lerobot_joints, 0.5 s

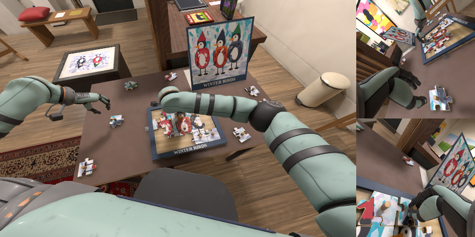R joints 77 11 -74 87 69 -117 136, 483 74 41, 1 0 -100, 99 -16 1, 4, tips 12 32 105, 20 47 106, 5 49 105. L joints -17 74 23 119 113 -70 -7, 368 387 113, 0 0 -100, -76 64 0, 26, tips 13 -20 105, 20 -58 106, 5 -59 106. Torso joints 221. Camera 143 -4 529, 48 12 -87, 18 -98 -4
{"right_j1.pos": 77.4, "right_j2.pos": 11.1, "right_j3.pos": -74.1, "right_j4.pos": 87.4, "right_j5.pos": 69.2, "right_j6.pos": -116.8, "right_j7.pos": 136.4, "right_grip.pos": 4, "right_thumb_x.pos": 12.1, "right_thumb_y.pos": 31.6, "right_thumb_z.pos": 104.9, "right_index_x.pos": 19.8, "right_index_y.pos": 47.0, "right_index_z.pos": 105.6, "right_middle_x.pos": 4.5, "right_middle_y.pos": 48.5, "right_middle_z.pos": 105.3, "left_j1.pos": -17.2, "left_j2.pos": 74.2, "left_j3.pos": 23.3, "left_j4.pos": 119.4, "left_j5.pos": 113.0, "left_j6.pos": -70.3, "left_j7.pos": -6.8, "left_grip.pos": 33, "left_thumb_x.pos": 12.8, "left_thumb_y.pos": -19.8, "left_thumb_z.pos": 104.7, "left_index_x.pos": 19.9, "left_index_y.pos": -58.4, "left_index_z.pos": 105.8, "left_middle_x.pos": 5.5, "left_middle_y.pos": -58.8, "left_middle_z.pos": 105.6, "t1.pos": 220.5}

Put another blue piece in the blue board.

{"right_j1.pos": 76.7, "right_j2.pos": 10.7, "right_j3.pos": -74.8, "right_j4.pos": 86.4, "right_j5.pos": 67.4, "right_j6.pos": -115.3, "right_j7.pos": 135.8, "right_grip.pos": 0, "right_thumb_x.pos": 12.7, "right_thumb_y.pos": 41.5, "right_thumb_z.pos": 101.8, "right_index_x.pos": 18.5, "right_index_y.pos": 41.2, "right_index_z.pos": 103.6, "right_middle_x.pos": 4.6, "right_middle_y.pos": 43.9, "right_middle_z.pos": 103.3, "left_j1.pos": -17.2, "left_j2.pos": 74.2, "left_j3.pos": 23.3, "left_j4.pos": 119.4, "left_j5.pos": 113.0, "left_j6.pos": -70.3, "left_j7.pos": -6.8, "left_grip.pos": 33, "left_thumb_x.pos": 13.0, "left_thumb_y.pos": -19.6, "left_thumb_z.pos": 104.7, "left_index_x.pos": 20.0, "left_index_y.pos": -58.4, "left_index_z.pos": 105.8, "left_middle_x.pos": 5.4, "left_middle_y.pos": -58.9, "left_middle_z.pos": 105.6, "t1.pos": 220.5}
